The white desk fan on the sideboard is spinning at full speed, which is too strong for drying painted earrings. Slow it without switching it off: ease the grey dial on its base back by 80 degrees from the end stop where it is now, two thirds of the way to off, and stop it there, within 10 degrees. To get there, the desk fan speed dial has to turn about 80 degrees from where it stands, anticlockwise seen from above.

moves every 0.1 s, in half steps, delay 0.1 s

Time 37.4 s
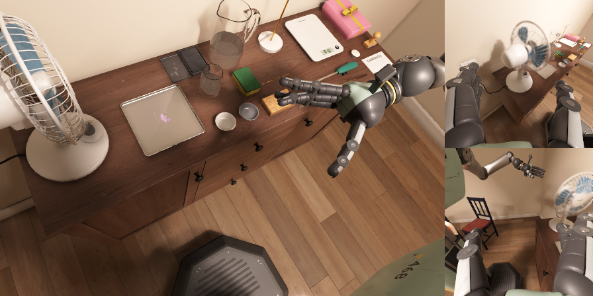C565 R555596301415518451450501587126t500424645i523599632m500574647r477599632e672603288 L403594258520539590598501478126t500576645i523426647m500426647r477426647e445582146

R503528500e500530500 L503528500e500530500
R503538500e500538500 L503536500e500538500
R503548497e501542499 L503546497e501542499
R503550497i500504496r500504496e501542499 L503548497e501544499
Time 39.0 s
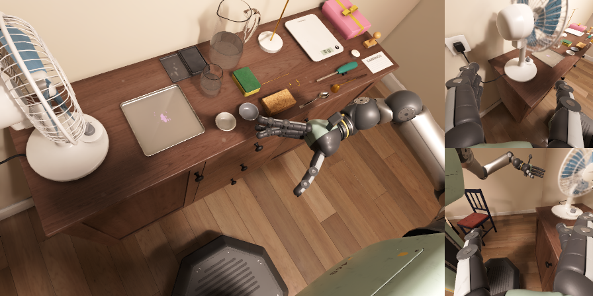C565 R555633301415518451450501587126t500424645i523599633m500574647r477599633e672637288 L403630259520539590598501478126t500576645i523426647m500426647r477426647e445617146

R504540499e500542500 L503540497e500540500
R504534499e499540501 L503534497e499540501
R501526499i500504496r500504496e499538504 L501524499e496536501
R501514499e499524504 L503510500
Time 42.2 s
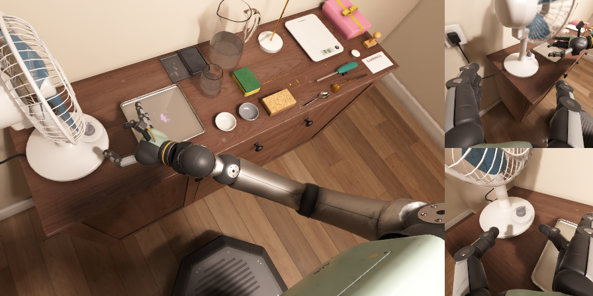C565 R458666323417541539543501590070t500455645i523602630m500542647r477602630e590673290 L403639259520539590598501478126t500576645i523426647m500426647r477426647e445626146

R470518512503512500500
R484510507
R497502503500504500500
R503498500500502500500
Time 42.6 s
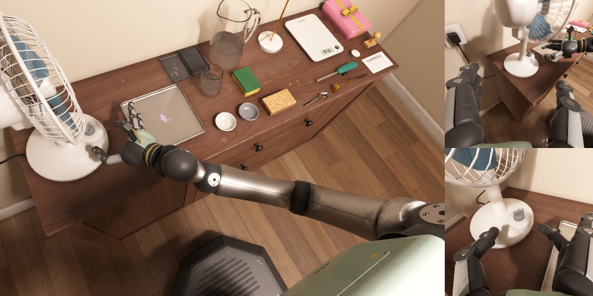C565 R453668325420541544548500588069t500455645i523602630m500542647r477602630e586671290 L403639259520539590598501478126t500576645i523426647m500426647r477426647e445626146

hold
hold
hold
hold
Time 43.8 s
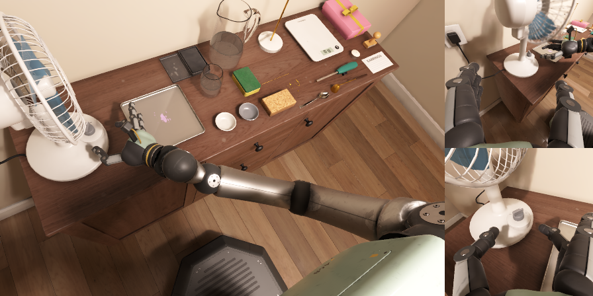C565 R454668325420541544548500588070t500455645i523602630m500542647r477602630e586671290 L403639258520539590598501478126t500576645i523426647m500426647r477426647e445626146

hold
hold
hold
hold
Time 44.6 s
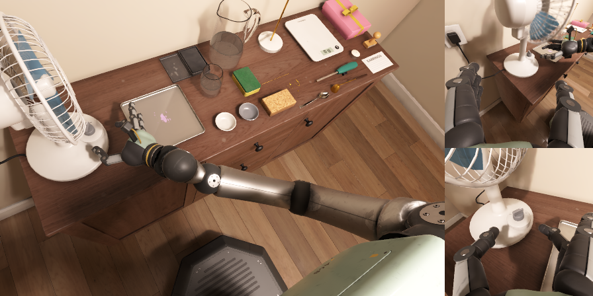C565 R454668325420541544548500588070t500455645i523602630m500542647r477602630e586671290 L403639258520539590598501478126t500576645i523426647m500426647r477426647e445626146

hold
hold
hold
hold
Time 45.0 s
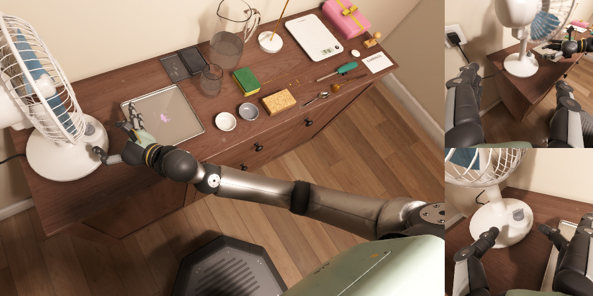C565 R454668325420541544548500588070t500455645i523602630m500542647r477602630e586671290 L403639258520539590598501478126t500576645i523426647m500426647r477426647e445626146

hold
hold
hold
hold
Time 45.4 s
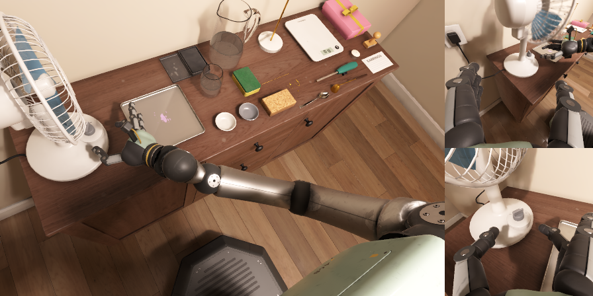C565 R454668325420541544548500588070t500455645i523602630m500542647r477602630e586671290 L403639258520539590598501478126t500576645i523426647m500426647r477426647e445626146

hold
hold
hold
hold
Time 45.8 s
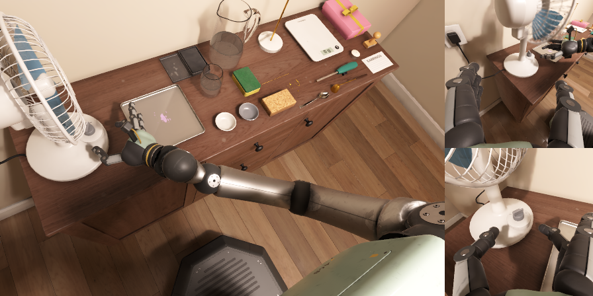C565 R454668325420541544548500588070t500455645i523602630m500542647r477602630e586671290 L403639258520539590598501478126t500576645i523426647m500426647r477426647e445626146

R491500506m500499500
R479504512t500504500m500496500
R464510518500498500500t500507500m500493500
R457516522t500510500m500495500e462482506
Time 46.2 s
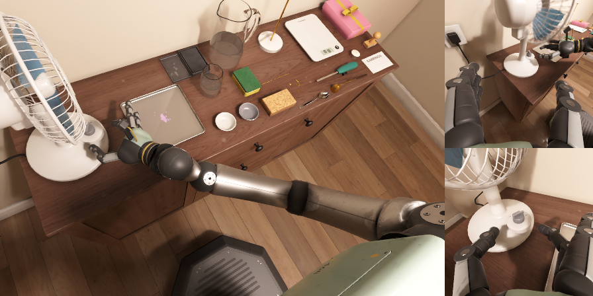C565 R449670327420541544548500588064t500458645i523602630m500539647r477602630e582670290 L403639258520539590598501478126t500576645i523426647m500426647r477426647e445626146

R454518525t500505500m500495500e460480508
R457520525t500505500m500495500e460480505
R466518519500498500500t500504499i500501499m500493499r500501499
R477512514t500513497i500498501m500480495r500498501
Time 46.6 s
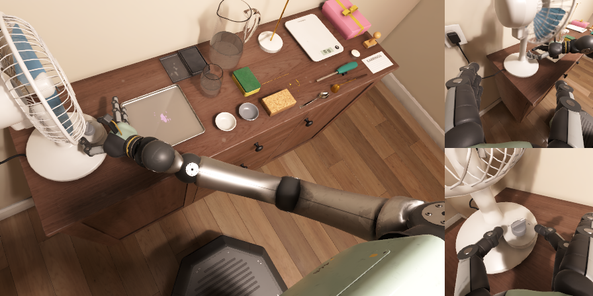C565 R439674333419541543547500588051t500464645i523602630m500533647r477602630e574666291 L403639259520539590598501478126t500576645i523426647m500426647r477426647e445627146

R490504507t500501500i500501499m500498500r500501499
Rt500499501i500503497m500504501r500503497
Rt500496501i500504496r500504496
Ri500504496r500504496
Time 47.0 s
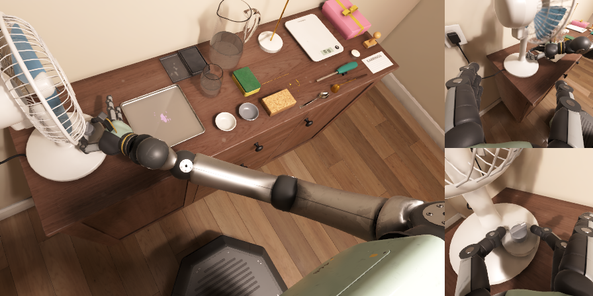C565 R437675334419541543547500588046t500467645i523600632m500531646r477600632e572665291 L403639258520539590598501478126t500576645i523426647m500426647r477426647e445627146

Ri500503497r500503498
Ri500502498r500502498
Rr500503497
hold
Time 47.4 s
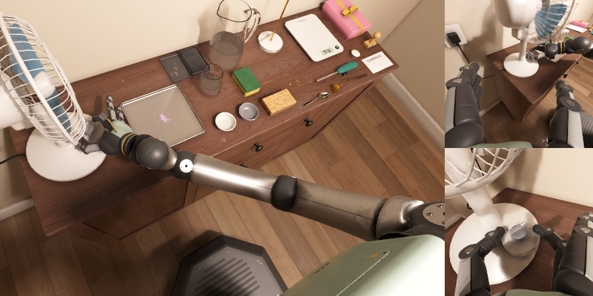C565 R437675334419541543547500588048t500466645i523599633m500532647r477601630e572665291 L403639258520539590598501478126t500576645i523426647m500426647r477426647e445627146

Rt500502500i500504496m500498500
Rt500506500m500494500
Rt500509500m500491500
Rt500511500m500489500
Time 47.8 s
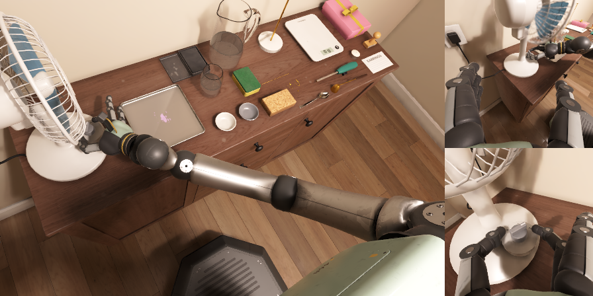C565 R437675334419541543547500588040t500470645i523598633m500527647r477603629e572665291 L403639258520539590598501478126t500576645i523426647m500426647r477426647e445627146

Rt500502500i500504496m500497500
Rt500505499i500503497m500492498r500497503
Rt500502500i500504496m500498500r500500501
Rt500505500i500505496m500496500
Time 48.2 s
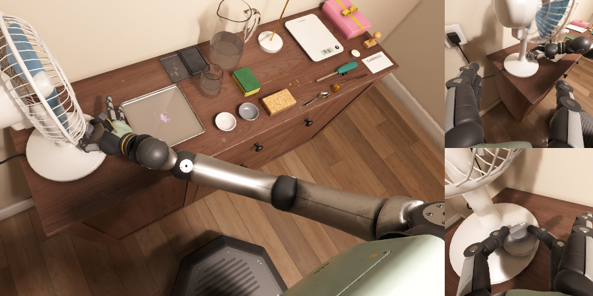C565 R437675334419541543547500588028t500476645i523597634m500521646r477602630e572665291 L403639258520539590598501478126t500576645i523426647m500426647r477426647e445627146

Rt500501500m500499500
Rt500504499i500503497m500493498r500499500
Rt500507497i500498501m500486495r500496503
Rt500510497i500494505m500484494r500494505
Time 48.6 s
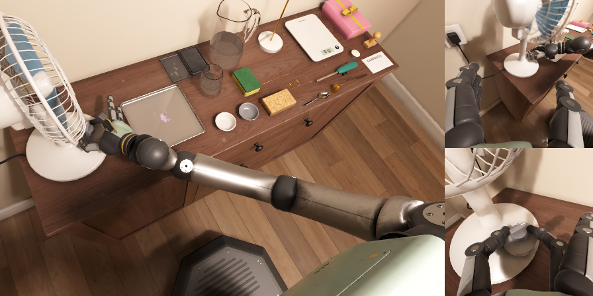C565 R437675334419541543547500588025t500477645i523598633m500520646r477598633e572665291 L403639258520539590598501478126t500576645i523426647m500426647r477426647e445627146

R503498500500498500500t500509497i500494505r500494505
R503498500500490500500t500510497i500495503m500484494r500496503
R504498501499482499500i500496503r500496502
R503498503499472499500i500497502r500497502
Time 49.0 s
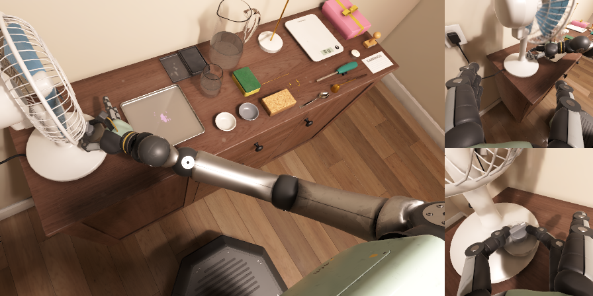C565 R437675334417541537541500591024t500478644i523591639m500519646r477591639e573665292 L403639258520539590598501478126t500576645i523426647m500426647r477426647e445627146

R504498504500466497500i500495503r500497502
R504498504499462496500i500498502r500494503
R503498506499462496500i500498501r500496502
R503498506499462496500i500497501r500497502
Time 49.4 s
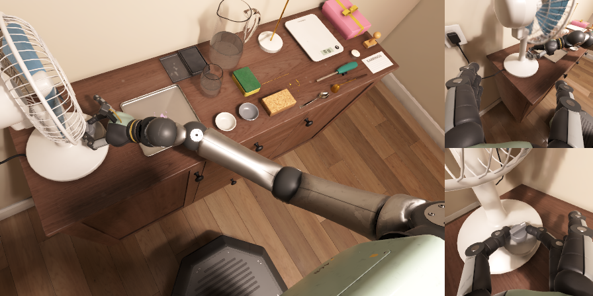C565 R437675334411544514515500599024t500478644i523587641m500519646r477585642e573661298 L403639258520539590598501478126t500576645i523426647m500426647r477426647e445627146

R503498506500462494500r500496502
R503498506500462494500i500496502r500496502
R504498504501464496500i500495503r500498501
R504498501501470496500i500495503r500498501
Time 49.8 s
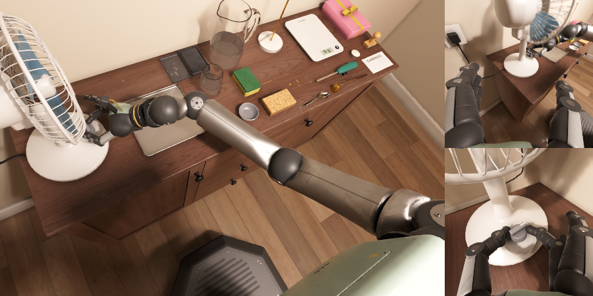C565 R437675334412546489488499599024t500478644i523583643m500519646r477582644e568650308 L403639258520539590598501478126t500576645i523426647m500426647r477426647e445627146

R504496501500478497500t500507498i500497501m500489497
Rt500502499i500502499m500497499r500499500
R504494499500496500500t500499500i500504498m500500499
Rm500500499
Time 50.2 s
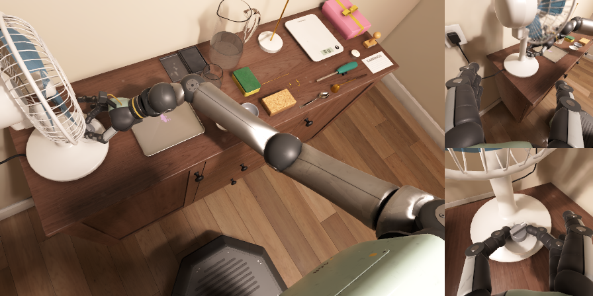C565 R437675334414547480478500597026t500477644i523582644m500521646r477580644e564644311 L403639259520539590598501478126t500576645i523426647m500426647r477426647e445627146

R503494500500502500500t500499500m500500499r500501500
R503496497501510501500t500498500r500501500
R503498497500520503500t500496500m500503500
R503500494500530503500t500492500i500507495m500508501r500508496
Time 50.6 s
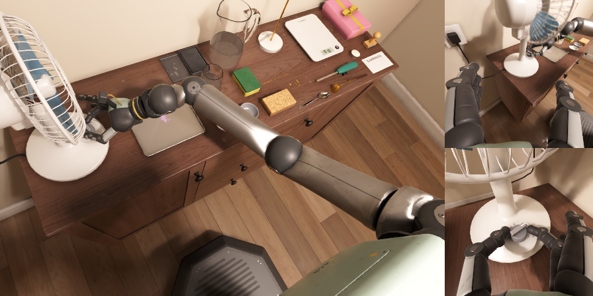C565 R437675334413547487485500599029t500475645i523583643m500522646r477582644e567649309 L403639259520539590598501478126t500576645i523426647m500426647r477426647e445627146

R503498494500536506500i500512492m500509501r500512492
R503500492500540506500i500513491r500511493
R502500493500540506500t500497500i500511492r500506495
R502498493501538507500i500509493r500512490
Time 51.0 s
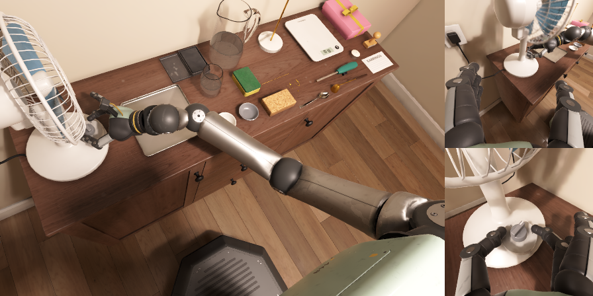C565 R438675334411544512513500599044t500468645i523596634m500530647r477592638e572661298 L403639258520539590598501478126t500576645i523426647m500426647r477426647e445627146

R502498493503536506500
R502500493501532504500
R501500496501526504500r500507494
R501498499501514501500i500501499r500504496
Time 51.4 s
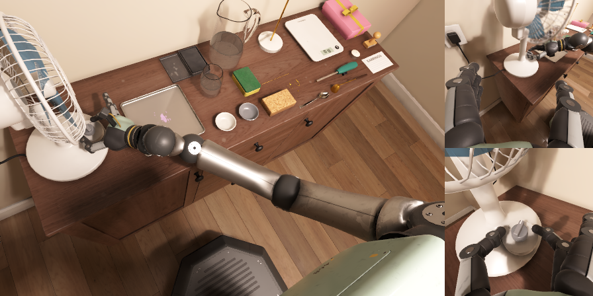C565 R438675333415541533536500593045t500468645i523602630m500531647r477599632e574666291 L403639258520539590598501478126t500576645i523426647m500426647r477426647e445627146

Rr500504496
Rr500501498
Rr500501499
hold
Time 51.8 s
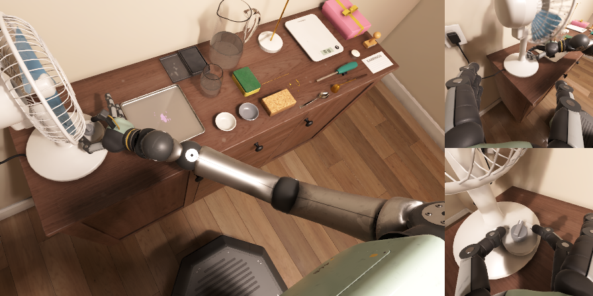C565 R438675333416541534537500593045t500468645i523602629m500531647r477602629e573666290 L403639259520539590598501478126t500576645i523426647m500426647r477426647e445627146

hold
hold
hold
R501500499t500501500m500499500
